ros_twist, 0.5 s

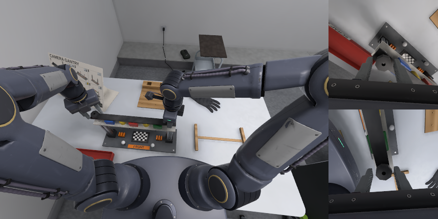R 308 -28 272, 0 0 -100, 98 -21 0, 45. L 341 321 272, 0 0 -100, 49 -87 0, 45. Base. Head 0 58. Camera 41 1 788, 53 0 -85, 0 -100 0

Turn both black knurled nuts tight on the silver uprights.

right_twist: {linear: {x: 0.000, y: -0.002, z: 0.000}, angular: {x: 0.00, y: 0.01, z: 1.05}}
right_gripper: {position: 0.045}
left_twist: {linear: {x: 0.000, y: -0.002, z: 0.000}, angular: {x: 0.00, y: 0.00, z: 1.04}}
left_gripper: {position: 0.045}
cmd_vel: {linear: {x: 0.000, y: 0.000}, angular: {z: 0.000}}
head: {pan: 0.00, tilt: 0.00}
